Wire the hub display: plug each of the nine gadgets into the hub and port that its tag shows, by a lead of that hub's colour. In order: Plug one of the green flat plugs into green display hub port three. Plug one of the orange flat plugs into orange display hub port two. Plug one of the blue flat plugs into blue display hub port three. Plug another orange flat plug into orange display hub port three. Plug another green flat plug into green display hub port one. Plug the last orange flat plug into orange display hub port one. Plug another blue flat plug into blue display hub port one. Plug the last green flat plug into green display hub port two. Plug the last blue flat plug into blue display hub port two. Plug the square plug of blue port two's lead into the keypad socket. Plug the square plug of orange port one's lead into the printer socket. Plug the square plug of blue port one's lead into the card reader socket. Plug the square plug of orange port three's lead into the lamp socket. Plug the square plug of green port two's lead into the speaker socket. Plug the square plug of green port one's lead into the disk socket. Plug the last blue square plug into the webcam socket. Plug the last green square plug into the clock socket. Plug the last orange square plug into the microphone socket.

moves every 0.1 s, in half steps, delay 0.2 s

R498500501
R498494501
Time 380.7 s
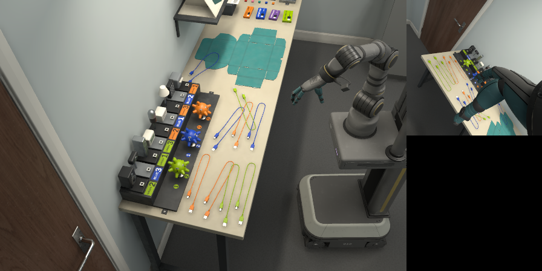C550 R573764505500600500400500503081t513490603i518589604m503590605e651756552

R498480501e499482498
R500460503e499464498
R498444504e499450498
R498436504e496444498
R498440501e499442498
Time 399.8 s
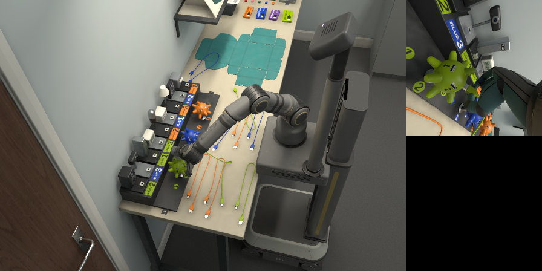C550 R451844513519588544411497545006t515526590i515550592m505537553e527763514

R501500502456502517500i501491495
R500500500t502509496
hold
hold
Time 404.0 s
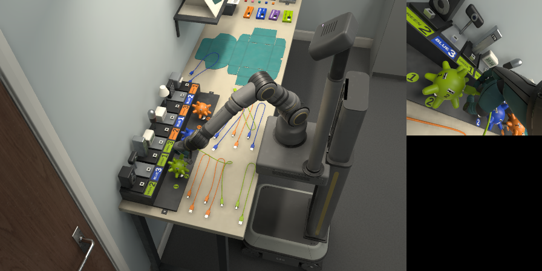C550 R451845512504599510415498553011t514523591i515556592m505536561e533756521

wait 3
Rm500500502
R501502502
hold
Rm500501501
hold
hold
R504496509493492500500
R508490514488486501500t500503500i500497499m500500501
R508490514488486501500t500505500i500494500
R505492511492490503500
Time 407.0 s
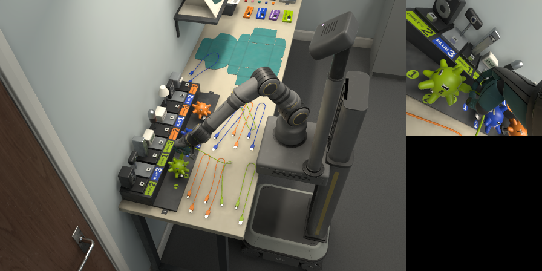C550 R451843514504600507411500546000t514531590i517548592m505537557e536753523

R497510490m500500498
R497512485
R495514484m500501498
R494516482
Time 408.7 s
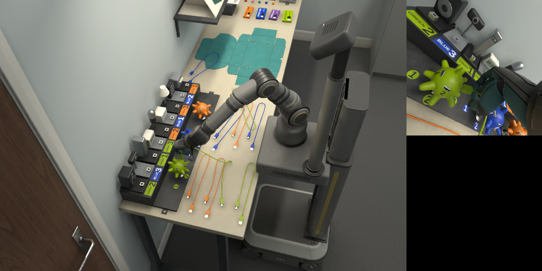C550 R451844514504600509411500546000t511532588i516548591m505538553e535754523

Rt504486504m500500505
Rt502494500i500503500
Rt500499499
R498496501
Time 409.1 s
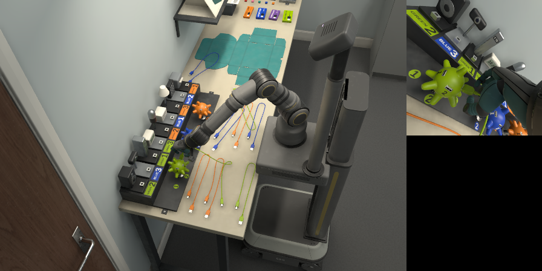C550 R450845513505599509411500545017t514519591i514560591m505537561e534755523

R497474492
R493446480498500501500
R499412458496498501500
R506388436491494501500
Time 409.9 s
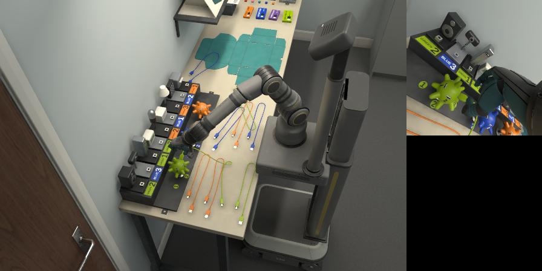C550 R451829504504600506410501543018t514518590i514560591m505537563e539751524

R536532370482486506500t500504499i500496499m500500499
R533578385480486507500t500500501i500501501m500500501
R526616410481488509500
R521636428483488507500
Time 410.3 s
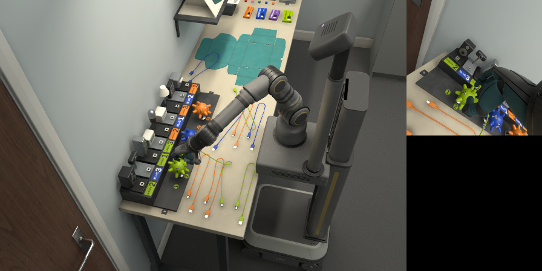C550 R456822483500600497407502537015t514520590i514558591m505537562e542751521

R516638444486490505500t500499500
R513628456488492504500m500500499
R509606471
R505582484
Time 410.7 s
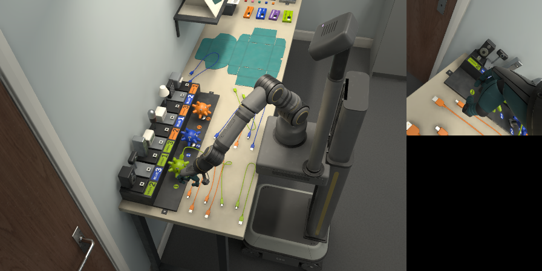C550 R459841469497599488405501531016t514520591i514559592m505537563e538755514

R503554490
R502534496498498501500
hold
hold
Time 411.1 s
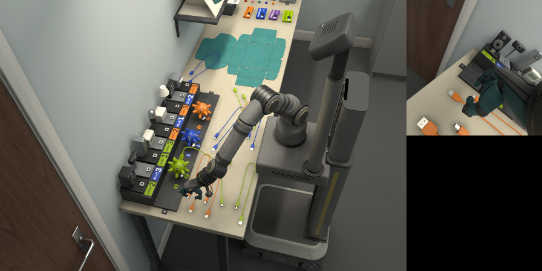C550 R460856465496599485404501529016t514520590i514559592m505537562e535761507

hold
hold
hold
hold
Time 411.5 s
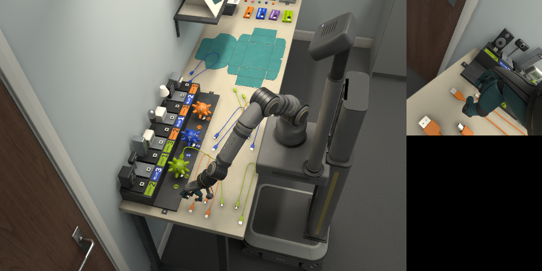C550 R460858465496599484404501528016t514520590i514559592m505537562e534762506

R498498501
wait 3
R497514500500502500500
R498530497500504500500
R496544495
R498548494
R498548494
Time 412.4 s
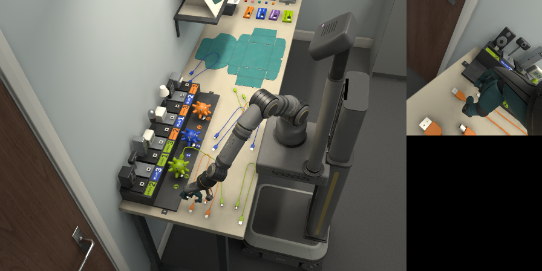C550 R460861464496599484404501529016t514520590i514559592m505537562e534763505

R498544494
R498536497
R499526498
R499516498
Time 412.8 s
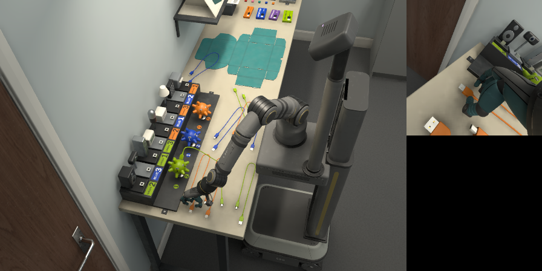C550 R459868463496599484405501530016t514520590i514559592m505537562e532768501

Rt500503500i500497500
Rt500505500i500495500
Rt501504500
Rt501503500i501495500
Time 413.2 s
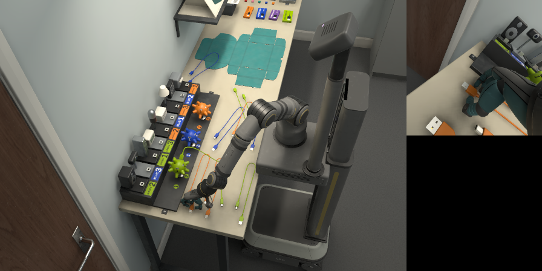C550 R459871463495599484405500530014t514521590i514558591m505536562e531770500

Ri501496500
Rt500502501i500496501
Rt500502501i500496501
Ri500498500
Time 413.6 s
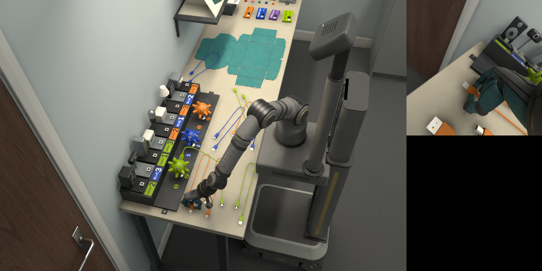C550 R459871463496599484405500530008t515524590i515552591m505536562e531770500

Rt500502499i500497498
Rt501507497i502493496m500500498
Rt501510495i502490494m500500497
R500498503
R500490503t501511496i502489495m500500497
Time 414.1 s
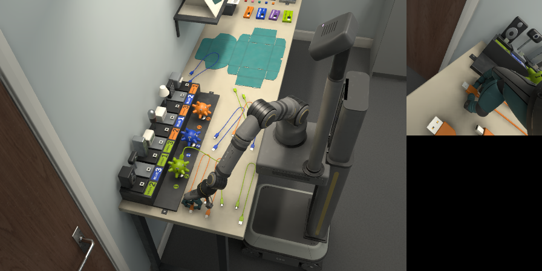C550 R459871463496599484405500530005t515526590i516550591m505536561e531770499

R500480503
R500466503t501507497i501492496m500500497
R501446502t500504498i499495497
R501430502m500500497
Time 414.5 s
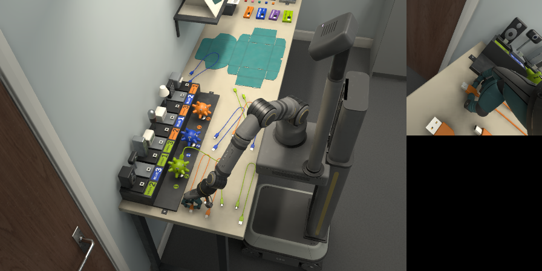C550 R459869463496599484405500530005t515526590i518550592m505537557e531769500

R501430502
R500440503m500500498
R500462503
hold
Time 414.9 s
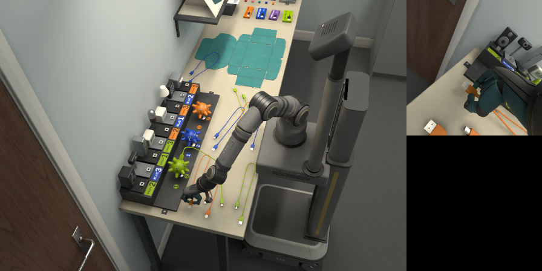C550 R459860463495599484405500530005t515526590i516550592m505537554e533764504

Rm500501499
hold
hold
R503470510500504500500
R508440524500508500500i500496498
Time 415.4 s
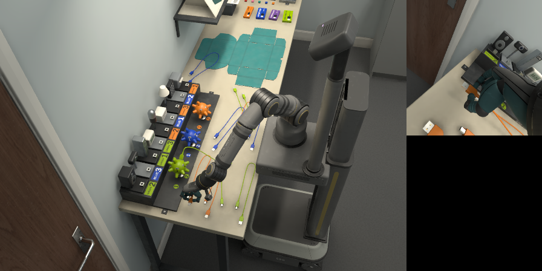C550 R459856463496599484405501530006t515526590i515550592m505537553e534762506

R520410557500518500500t500503499
R533398592502528499500
R547414626502538499500
R555438650503544498500t501504499i501495498
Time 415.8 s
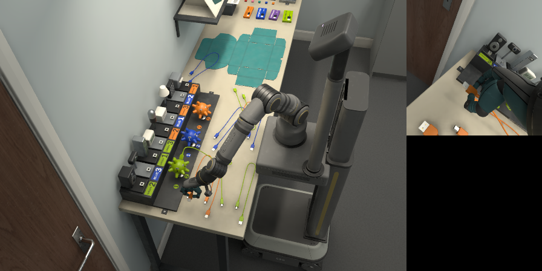C550 R460849466495599485406500533006t515526590i515550592m505538553e537758509

R560466664503552498500t501505498i501495497
R560482671503556498500t501506498i501494497
R558494675503562498500t500507497i501493496
R551498678505566496500
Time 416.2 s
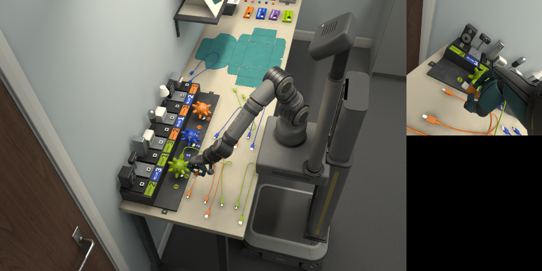C550 R468838486492599487415500553006t515525590i515550592m505538553e548748520

R536500679505572496500
R521500682505576496500
R512500684505574496500
R508500685505570496500
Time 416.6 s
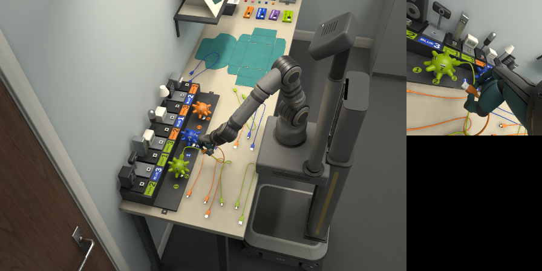C550 R476837514489599491438500578006t515526590i515550591m505538553e555745528

R512500684503562498500
R518500682503556498500
R532500680503550498500
R543502674503544498500t500506498i501494497
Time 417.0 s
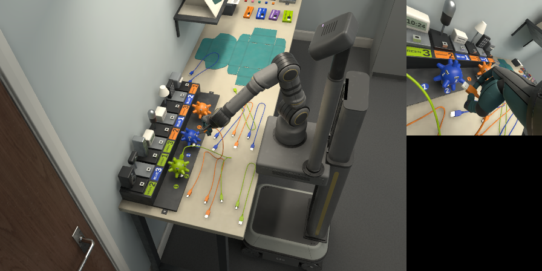C550 R478837542489599497472499596006t515526590i515550591m505538553e555744532

R546510659503538498500t500507497i501493496
R542522640502530499500t501507497
R527536602503522500500
R508544566i501494497
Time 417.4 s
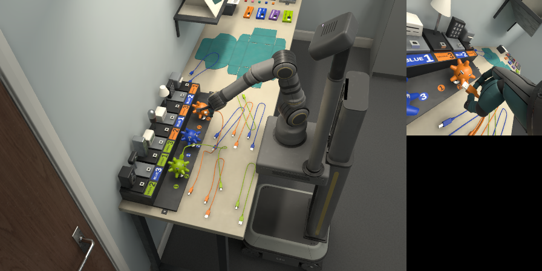C550 R483838569490599501497499600006t515526590i515550591m505538553e554744535

R497540534t500506498
R495528516t500503499i501497498
R496516508m500500501
hold
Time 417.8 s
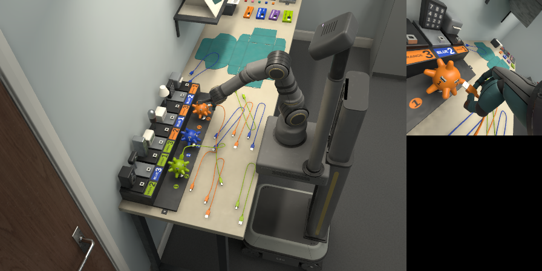C550 R486844583490599503506498600006t515526590i515550591m505538553e548746536

Ri500497499
Rm500500501
hold
hold
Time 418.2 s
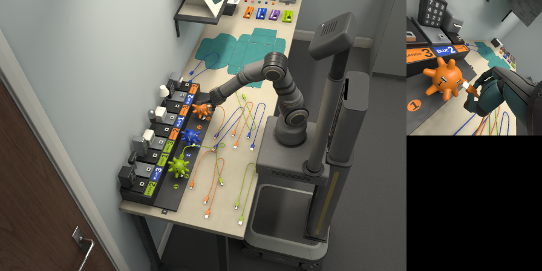C550 R486846584490599503506497600006t515526590i515550591m505538554e546747536

hold
hold
R500500500
hold
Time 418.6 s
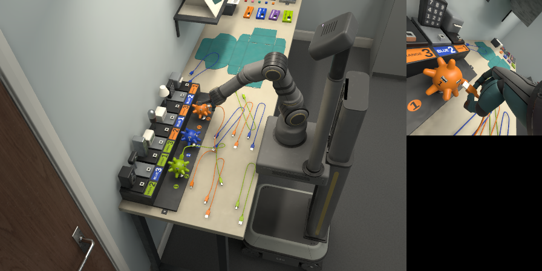C550 R486846584490599503506497600006t515526590i515550592m505537554e546747536

hold
hold
hold
hold
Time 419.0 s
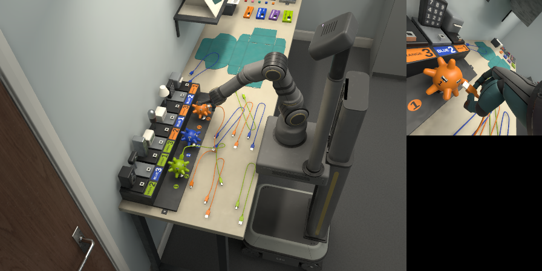C550 R486846583490599503506497600006t515526590i515550592m505537554e546747536

hold
hold
hold
hold
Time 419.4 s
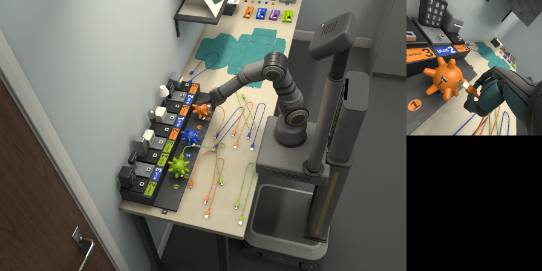C550 R486846583490599503506497600006t515526590i515550592m505537554e546747536

hold
hold
hold
hold
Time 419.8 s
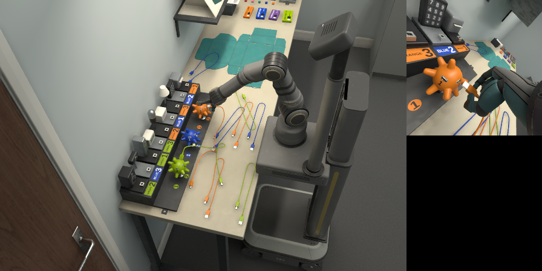C550 R486846583490599503506497600006t515526590i515550592m505537554e546747536

hold
hold
R496502501499496491500
R490506503498492487500
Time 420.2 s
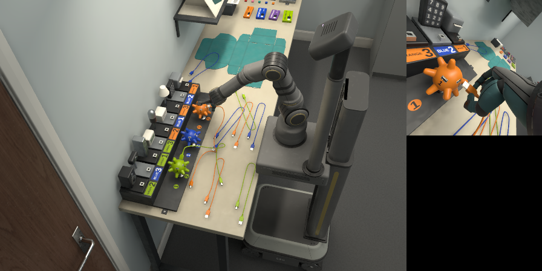C550 R486846583490599503506497600006t515526590i515550592m505537554e546747536

R488508504498492487500
R488508504
R492506503
R494504502
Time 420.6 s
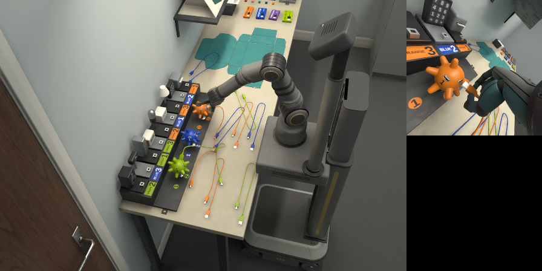C550 R485846583495600502503498600006t515526590i515550592m505537554e544748536

R495504504
R498504504500502497500t499502499i501496498
R499502506499508491500
R499502506497516482500
